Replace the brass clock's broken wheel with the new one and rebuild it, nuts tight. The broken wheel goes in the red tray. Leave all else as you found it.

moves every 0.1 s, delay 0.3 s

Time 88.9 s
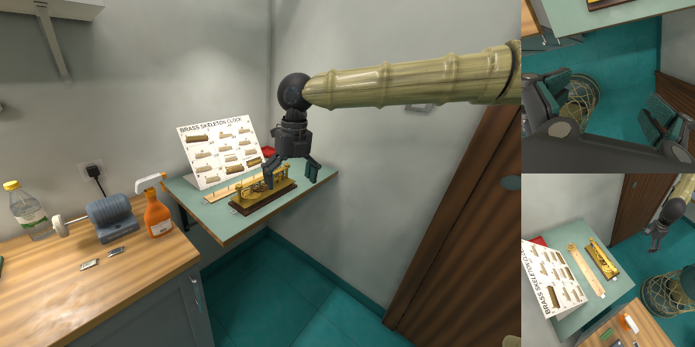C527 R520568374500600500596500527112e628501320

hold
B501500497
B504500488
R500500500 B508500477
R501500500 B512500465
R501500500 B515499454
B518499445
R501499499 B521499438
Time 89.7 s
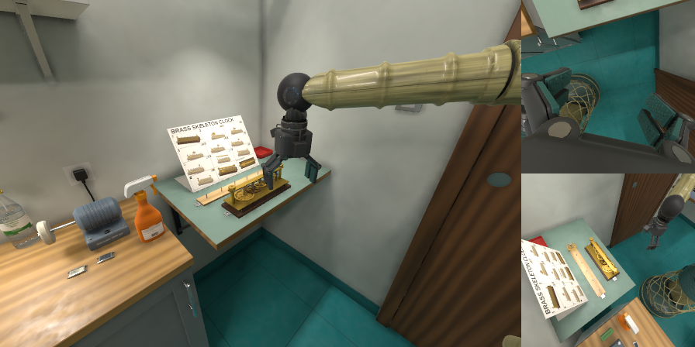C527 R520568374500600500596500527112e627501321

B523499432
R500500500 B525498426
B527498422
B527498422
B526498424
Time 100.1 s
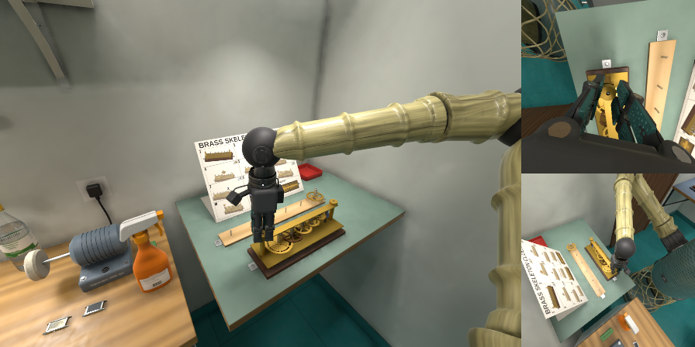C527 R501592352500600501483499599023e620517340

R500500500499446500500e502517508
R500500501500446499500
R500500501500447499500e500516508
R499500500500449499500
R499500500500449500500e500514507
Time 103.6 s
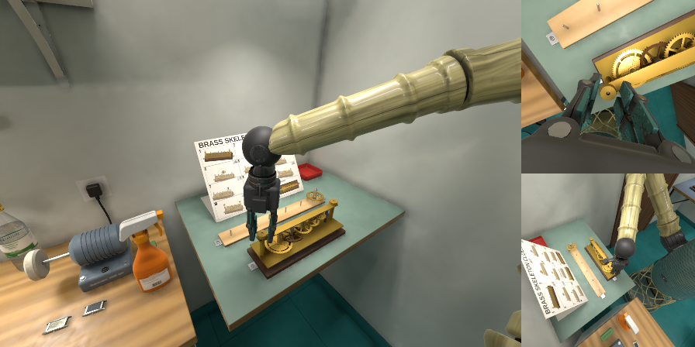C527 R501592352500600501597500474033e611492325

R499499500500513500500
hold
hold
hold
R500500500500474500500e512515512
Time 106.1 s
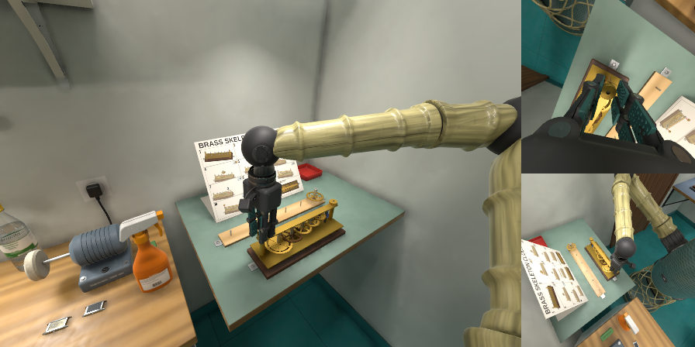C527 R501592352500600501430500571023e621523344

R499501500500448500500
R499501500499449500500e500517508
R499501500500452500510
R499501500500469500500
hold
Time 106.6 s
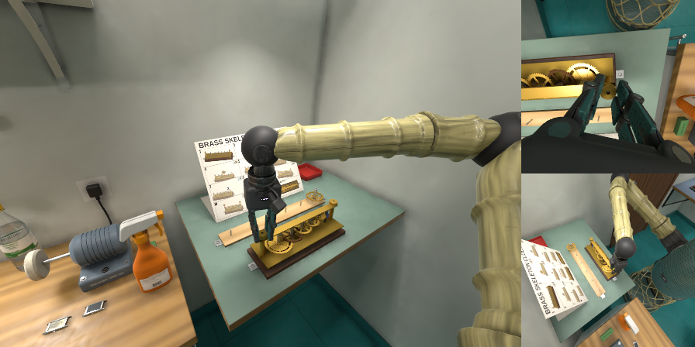C527 R501591352500600501404501470023e621531347

hold
R500500499500504500500
R500500499500522500500e501496498
R499499500500541500500
R499499500500550500500e499488495
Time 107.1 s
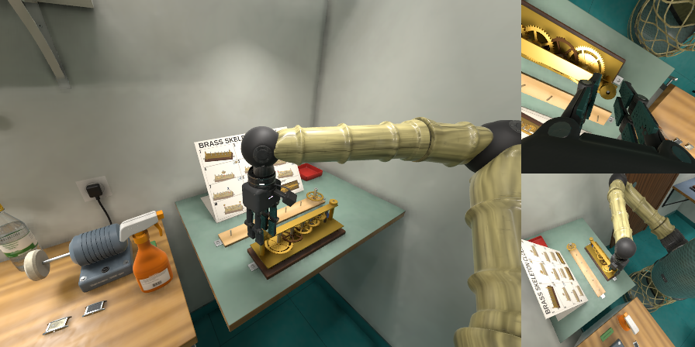C527 R501592352500600501428501431033e622534349

R500500500500551500500
R500500500501551500500e500486493
R500499499501553500500
R499499499500553500500e499485493
R499499500500554501500
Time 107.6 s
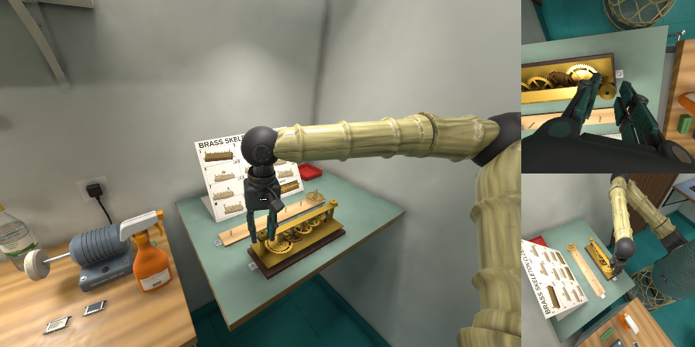C527 R501592352500600500400500494033e621529347

R500500500501554500500e499485492
R500500499500554500500
R499500500500553500500
R500499500501553500500e497482490
R500499500501553500500
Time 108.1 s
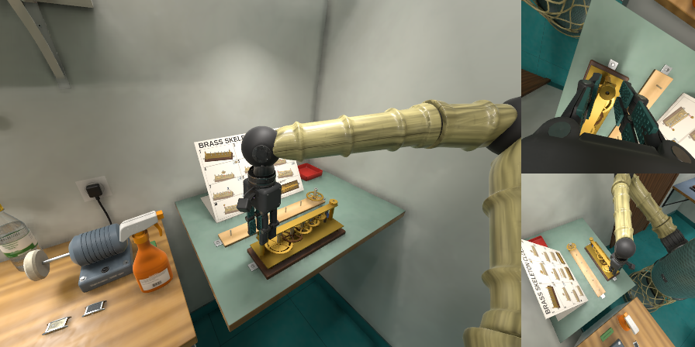C527 R501592352500600501442500581033e620521343

R500500500500555501500e496481489
R499499500500554501500e495481489
R500499499500553500500
R500499500500553500500e492478486
R499499500500555500500e492478486
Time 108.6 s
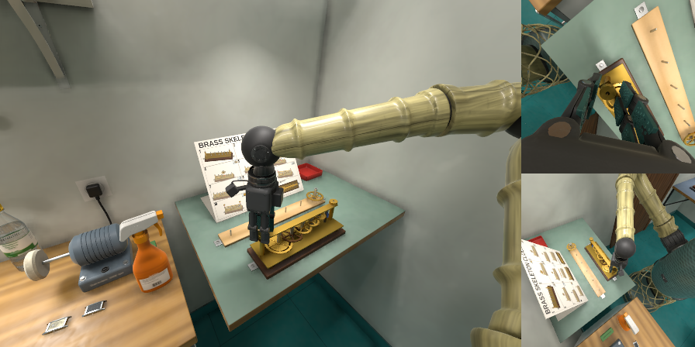C527 R501592352500600501538500592033e618511337

R499500500500555500500
R500500500501555500500e488474483
R500499499501557500500
R500499499500556500500e484472479
R499499500500557501500e482472478
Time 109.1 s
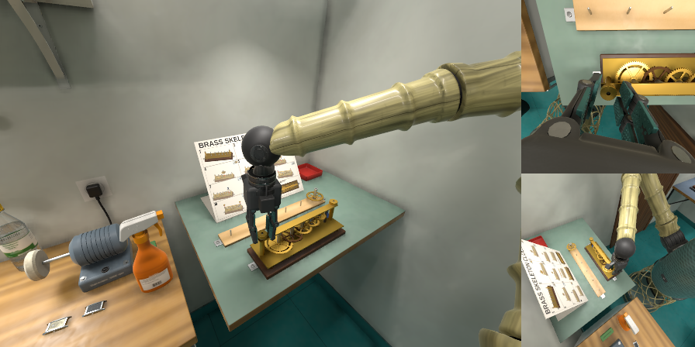C527 R501592352500600500596500526033e614498329

R499499500501555501482e480472477
R500499500501534500500
R500499500500513500500
hold
hold
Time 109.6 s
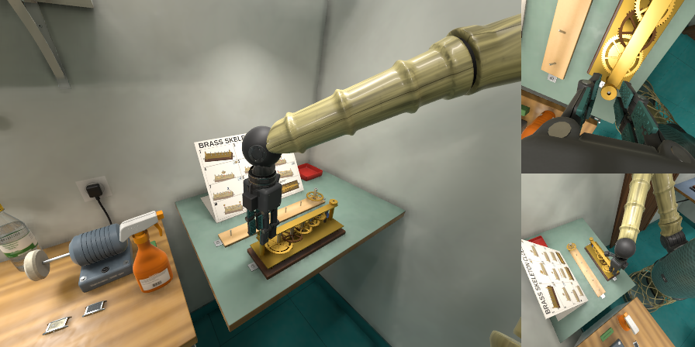C527 R501592352500600501563501422033e605483318

hold
R499500500500474499500e511515513
R499500500500449499500
R499500500499442500500e522532525
R499500500499442500500
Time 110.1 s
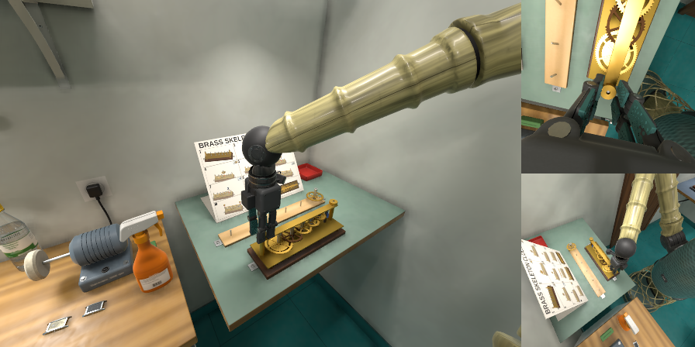C527 R501592352500600501553501415023e603481316

R499500500499443500500e518531522
R499500500500443500500
R499500500499442500500e514530520
R499500500499444500500
R499500500499445500500e510526516
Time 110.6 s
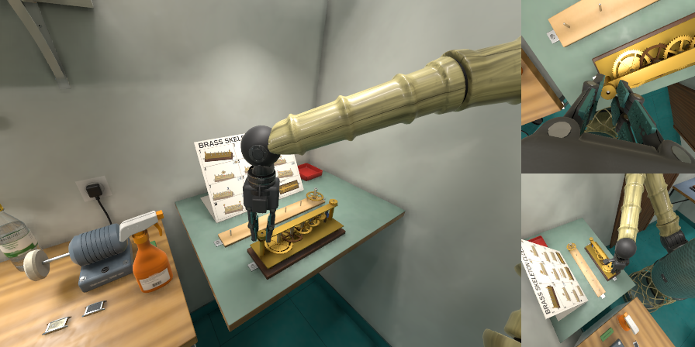C527 R501592352501600501600499498023e612496328

R499501500500445500500
R499501500500445500500e507523514
R499501500499446500500
R499501500499446500500e505521512
R499501500499446500500
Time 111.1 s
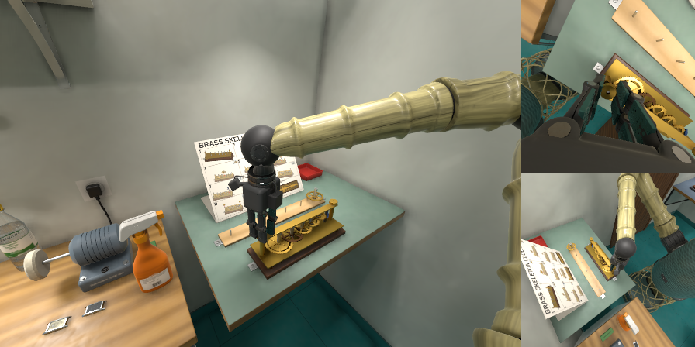C527 R501591352501600501552499586023e618509336

R499501500500445500500e504521511
R499501500500445500500
R499501500499445500500e503520510
R499501500499446500500
R499501500499445500500e503518509
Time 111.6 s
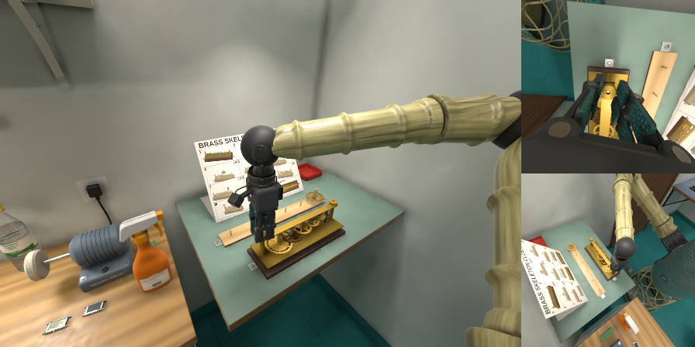C527 R501592352501600501456500590023e620519342

R499501500500446500500
R499501500500447500500e501517508
R499501500499447500500
R499501500499447500500e501516507
R499501500500451500510
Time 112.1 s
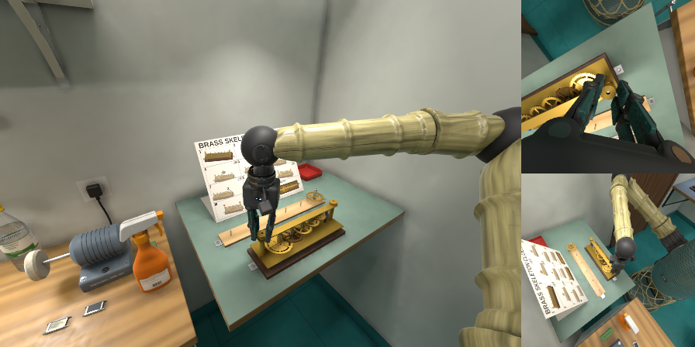C527 R501592352501600501400501510023e621528346

R499501500500469500500
hold
hold
R500499499500504500500
R500500499500521500500e500498499
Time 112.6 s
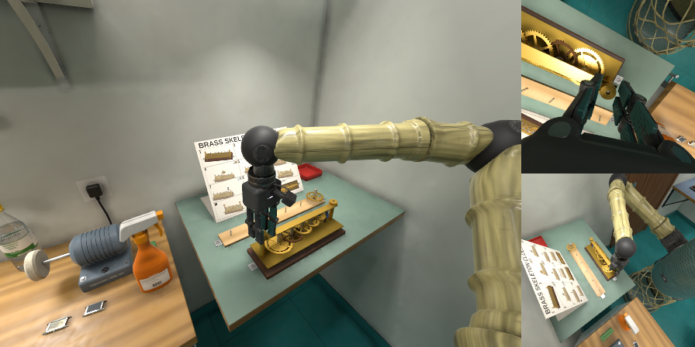C527 R501592352500600501427501432033e621534349

R499500500500541500500
R499500500500550500500e499488495
R500499500501551500500
R500499500501552500500e500486493
R500499500500553501500
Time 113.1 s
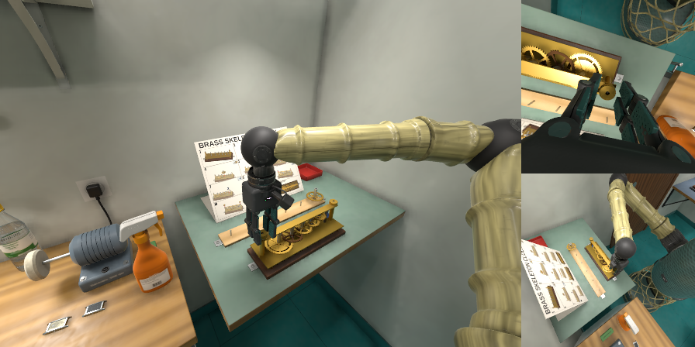C527 R501592352500600501410501456033e621533349

R499500499500554500500e499485493
R499499499500554500500
R499499500501554500500e498484492
R500499500501554500500
R501500500500554500500e498483491
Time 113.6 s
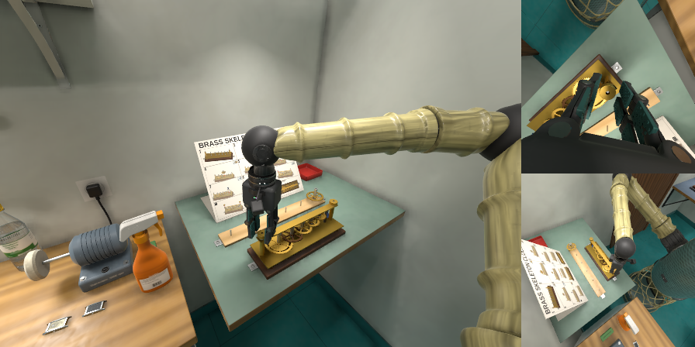C527 R501592352500600500414500551033e621525345

R500500500500554500500
R499500500500554500500e496482490
R499499499501554501500
R500499500501553500500e496481488
R500499500500553500500
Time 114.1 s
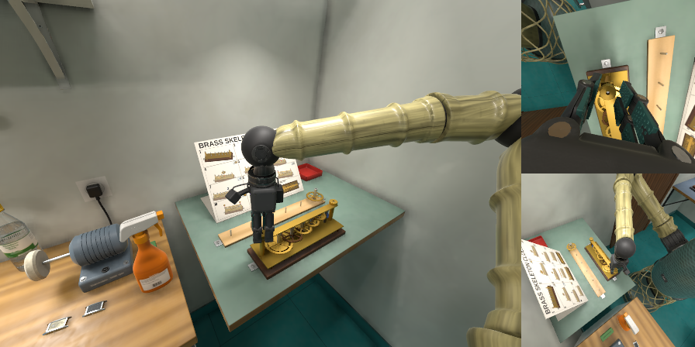C527 R501592352501600500498500600033e619515340

R499499500500554500500e493479487
R500499499500554500500
R500499499501555500500e491476485
R499499500501556500500
R499500500500556501500e487473482
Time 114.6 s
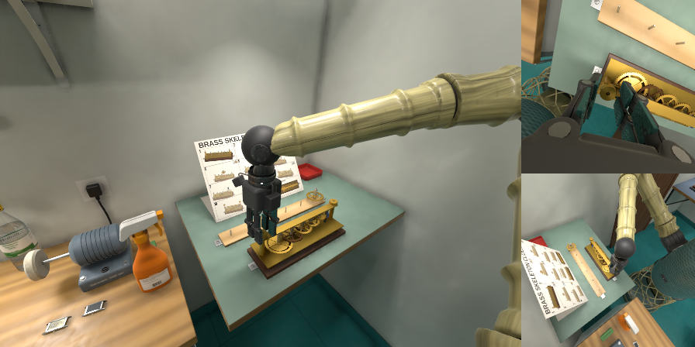C527 R501591352500600500584500554033e616504333

R499499500500557501500e486473480
R500499499500558500500e482470477
R500499500501555500481e479470476
R500499500501535500500
hold
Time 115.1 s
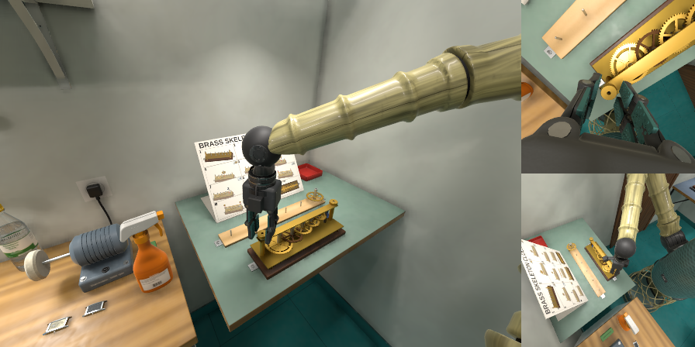C527 R501592352500600500589501454033e610490324

R500499500500502500500
hold
hold
R499500500500474500500e511515512
R499500500500450500500e520529523
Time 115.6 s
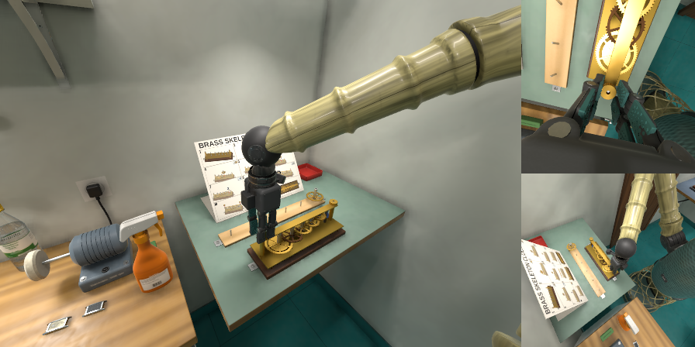C527 R501592352500600501553501415023e604482317

R499500500499443500500e521533525
R499500500499442500500e519532524
R499500500500443500500e516530521
R499500500500443500500
R499500500499443500500e511527518
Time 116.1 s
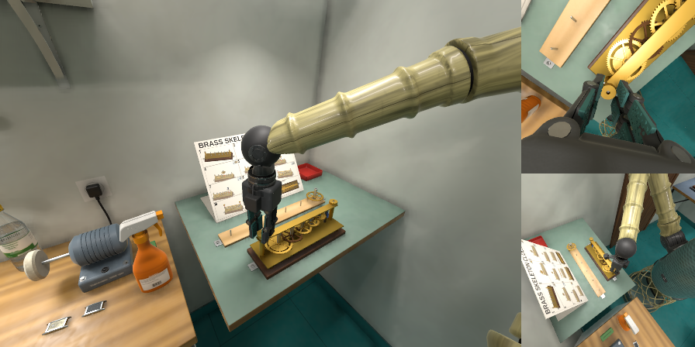C527 R501591352500600501591500458023e610491324

R499500500499445500500e510527518
R499500500500445500500
R498500500500446500500e506523514
R498500500500445500500
R498500500500446500500e505522513
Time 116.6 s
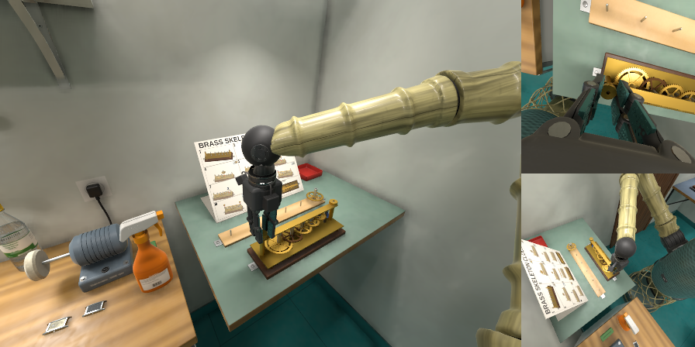C527 R501591352500600501587499549023e617505334

R498500500500446500500
R498500500499445500500e504520511
R498500500499446500500
R498500500499446500500e503519510
R498500499500446500500
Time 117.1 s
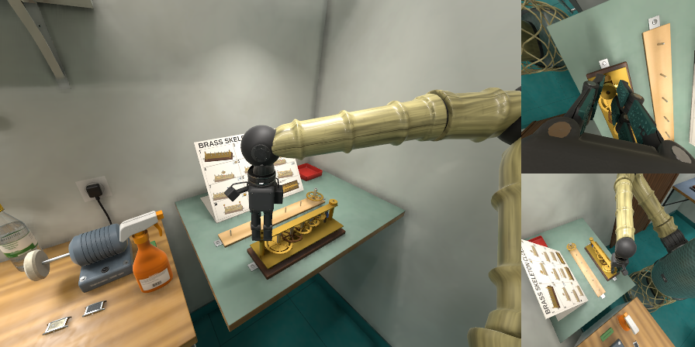C527 R501591352501600501494499600023e619516340

R498501499500446500500e503517509
R498501499499446500500
R498501499499446500500e502518509
R498501499499447500500
R498500499499447500500e501517508
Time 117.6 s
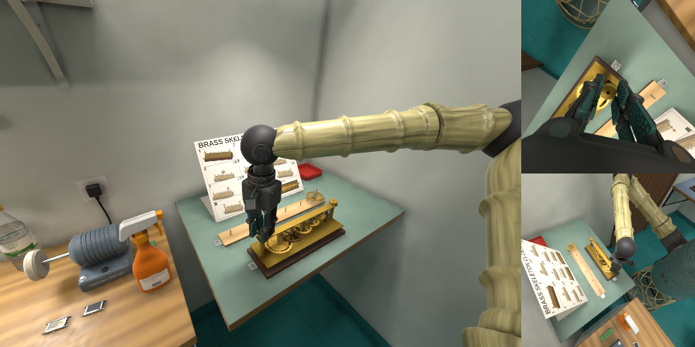C527 R501591352501600501412500548023e621525345

R498499499500448500500
R498498499500451500500e500513506
R498498499500470500500
R499499500500489500500
hold
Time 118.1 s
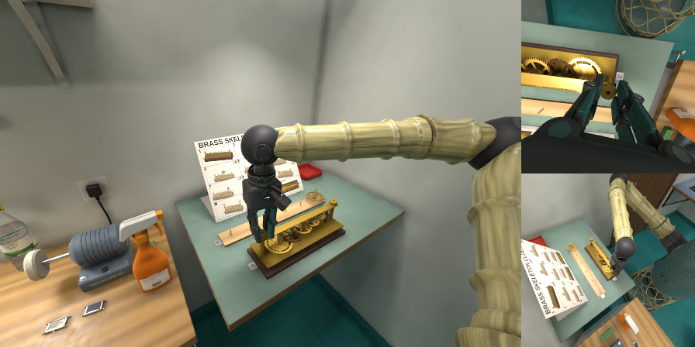C527 R501591352500600501412501452023e621533349

hold
R499494499500506500500
R498489498500513500500
R495486494500525500500
R492487489500536500500e492481496
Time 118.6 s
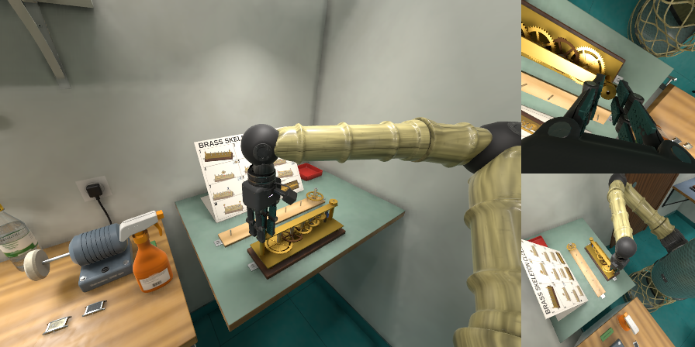C527 R501591352500600501428501430023e621535350

R488491484500543500500e489480497
R486497481500546500500e487478497
R486500481500547501500e486476495
R485501480500548501500e485474494
R486503480500548500500e484474494
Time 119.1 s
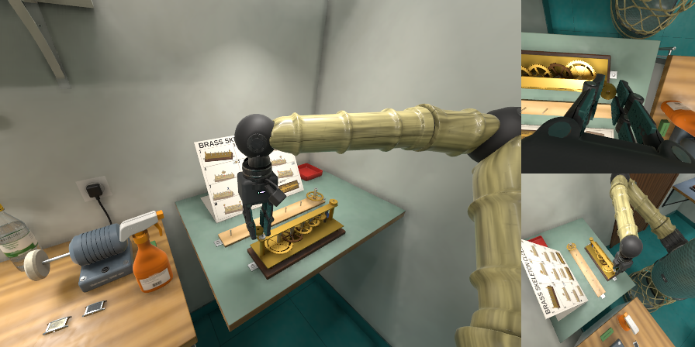C527 R499585349500600501405501468023e618527348

R487507482500547500500e483476494
R488512485500547501500e484478493
R491516488500546501500e486480493
R494520492500547500500e487482494
R497523495500549500500e487483494
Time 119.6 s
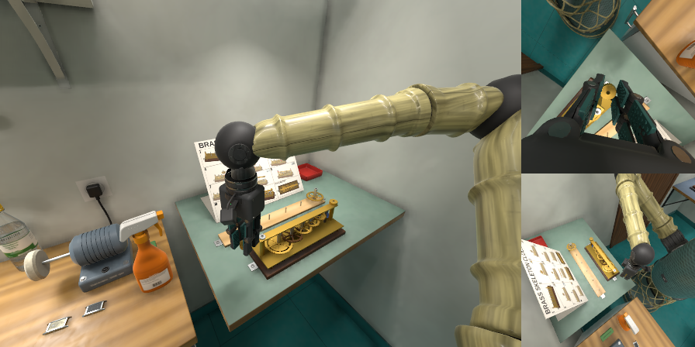C527 R491587337501600501420500560023e609513345

R498525498500551501500e487483493
R499525499501551501500e486483493
R500525499501551500500e484483493
R500526500500552500500e481481492
R500525500500548501500e480482493
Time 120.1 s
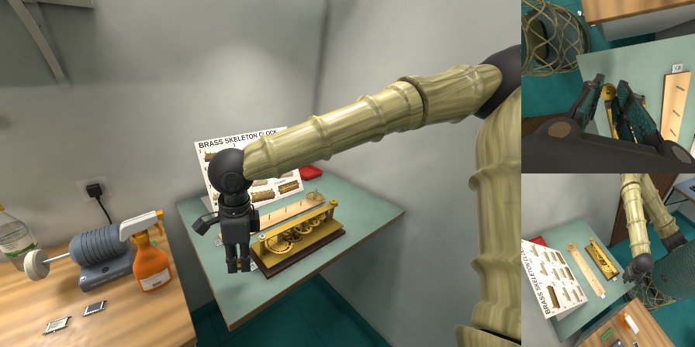C527 R488599333500600500499500600023e602503341

R500525500501540500500e479486496
R500521500501527500500e482492499
R500514500500513500500
R500507500
hold
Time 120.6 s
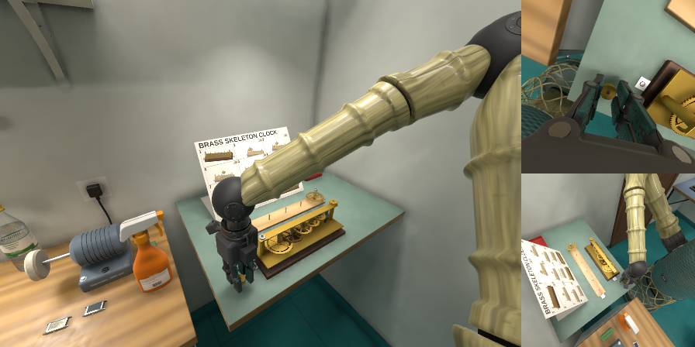C527 R488613334500600501577499563023e591494338

hold
R500500500500500500510
hold
hold
hold
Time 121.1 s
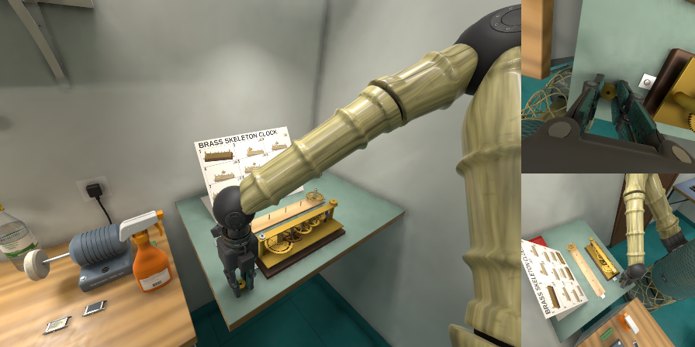C527 R488617334500600500584500554023e588493339

R499498499
R499492500
R500482500500500500491
R500469500e515493487
R500460499e519493484
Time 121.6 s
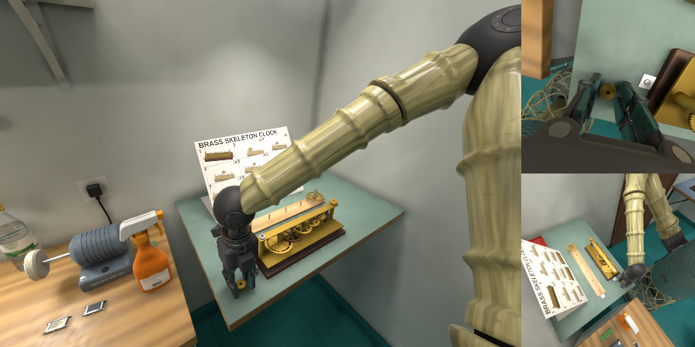C527 R488617333500600500584500554033e588493338

R500457499e518492483
R500459500e516493484
R501467503e513496488
R504477506e512499492
R506483509e512502495
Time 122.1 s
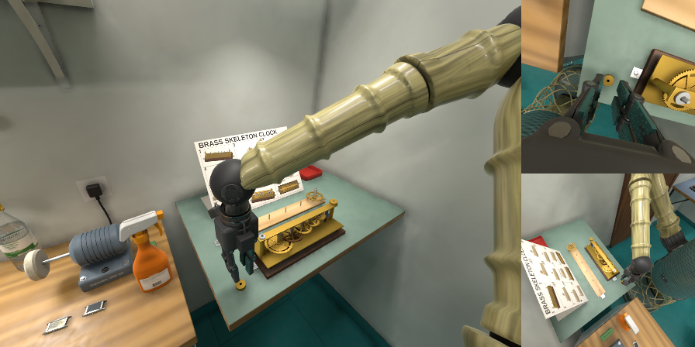C527 R488600333500600501584500554024e596490331

R508488512e513504497
R511492516e515506498
R515495521e517509499
R519498526e519512500
R520501528e519513501
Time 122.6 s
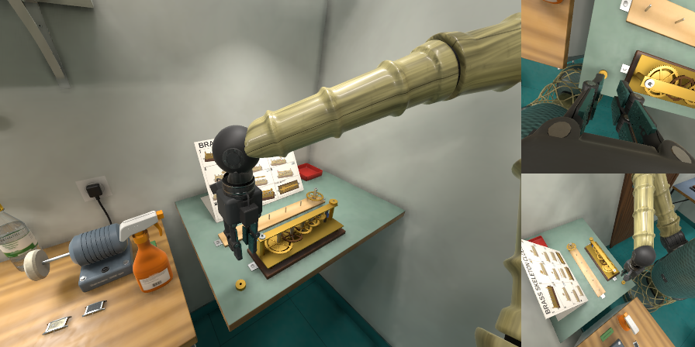C527 R491587337500600500584500554024e604489327

R517505523e514511503
R511510515e508509504
R505516507e501506505
R501518502e498504506
R500512500e497502504
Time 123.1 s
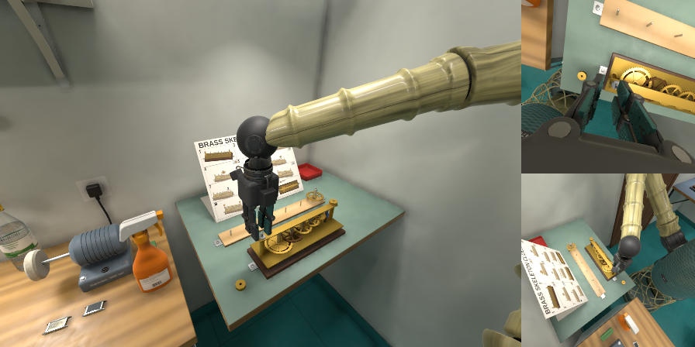C527 R500587350500600500584500554024e613496327

R500505499e499501502
Re499501501
R499500500
R499501500500501500485
hold
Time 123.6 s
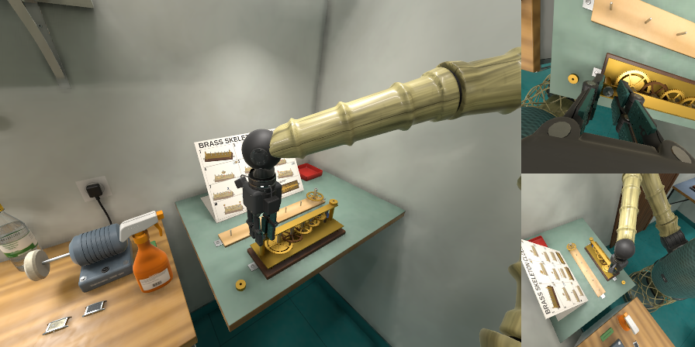C527 R501594352500600500584500554024e613498330

hold
hold
hold
R500499500500500500496
R500499500500500500504
